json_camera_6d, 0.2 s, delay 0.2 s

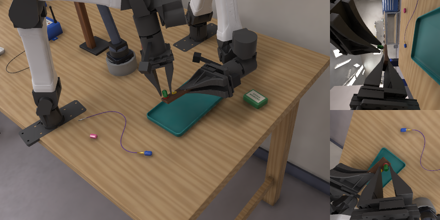R 0 -49 919, 25 81 53, -97 23 12, 23. L 52 -55 951, -80 48 -36, 25 81 53, 7. Camera 1533, -10 -72 -69
{"right": {"position": [0.000, -0.049, 0.919], "rotation": [0.025, 0.537, -0.843, -0.967, 0.226, 0.115], "gripper": 0.023}, "left": {"position": [0.052, -0.055, 0.951], "rotation": [-0.543, -0.332, 0.771, 0.251, 0.812, 0.527], "gripper": 0.007}}

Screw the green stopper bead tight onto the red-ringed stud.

{"right": {"position": [-0.002, -0.049, 0.921], "rotation": [-0.304, 0.578, -0.757, -0.921, 0.024, 0.389], "gripper": 0.009}, "left": {"position": [0.052, -0.055, 0.951], "rotation": [-0.544, -0.332, 0.771, 0.252, 0.812, 0.527], "gripper": 0.000}}
